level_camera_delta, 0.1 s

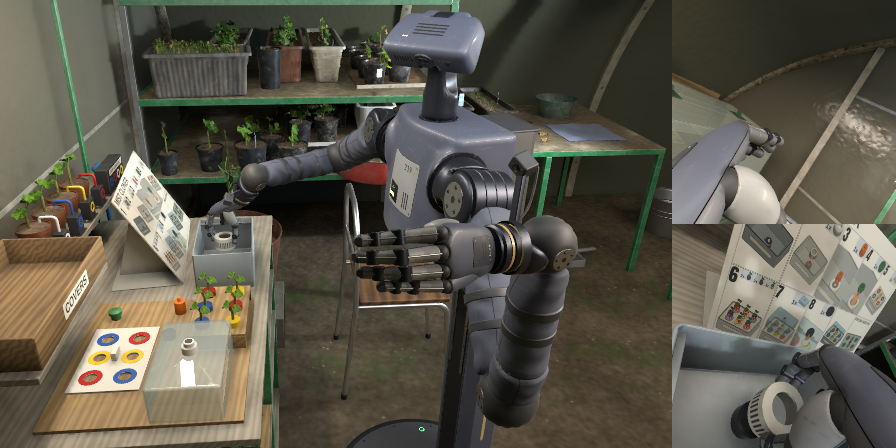R -316 723 1421, 0 100 1, -92 -1 39, 49, tips 15 13 124, 24 77 125, 7 78 125, -10 43 56, -22 41 51. L 47 298 577, -96 13 23, 27 36 89, 96, tips 15 12 123, 21 -106 124, 4 -106 125, -13 -107 122, -28 -104 102. Base. Camera 828, 0 43 90, 100 0 0

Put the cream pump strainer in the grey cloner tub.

R499538499501500501486t501523496i499489498m500488497r500500500l500500500 B500500500
